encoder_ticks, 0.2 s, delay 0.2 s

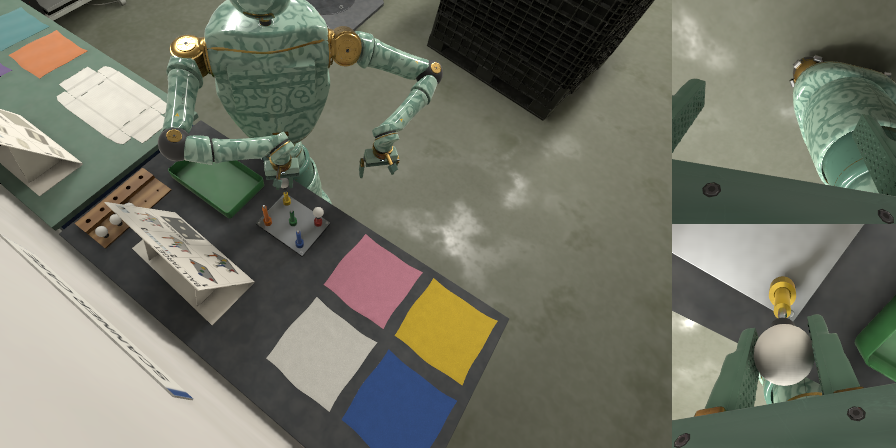R joints 89 14 -103 110 108 -95 126, 353 -9 135, -1 -1 -100, 0 -100 1, 35. L joints 28 74 -45 128 95 -99 79, 322 340 100, 0 0 -100, 0 -100 0, 110. Torso joints 367. Base. Camera 1107 8 1227, -46 11 -88, 16 99 4
3060,2209,878,3295,3277,969,3476,35,2369,2892,1534,3506,3134,916,2951,110,367,0,0,2048

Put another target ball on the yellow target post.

3029,2208,871,3283,3241,977,3471,26,2369,2891,1533,3505,3134,916,2951,110,367,0,0,2048
